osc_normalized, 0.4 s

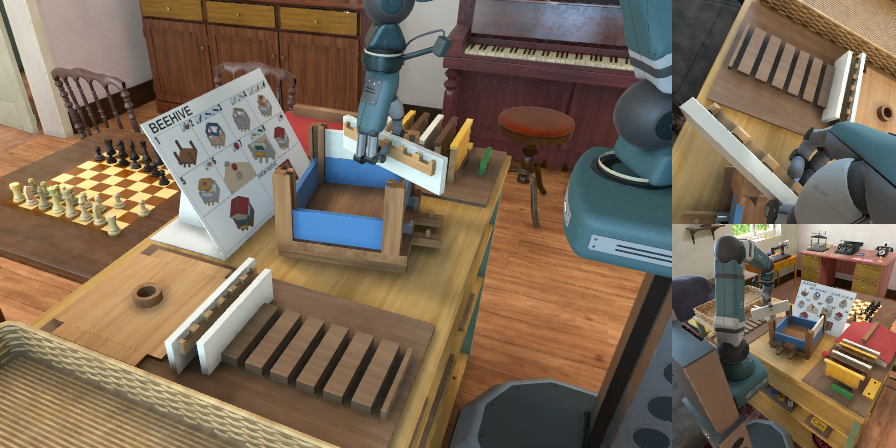R 443 178 260, -20 -54 -82, 33 75 -57, 14, tips 16 44 121, 23 71 96, 5 74 102. Base. Camera 192 964 611, 35 -77 -53, -91 -42 0

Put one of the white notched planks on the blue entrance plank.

[0.016, -0.236, 0.003, 0.014, -0.011, -0.457, 1.00, 0.000, 0.000, 0.000, 0.000, 0.000, 0.000, 0.000, 0.000, 0.000, 0.000, 0.000, 0.000]
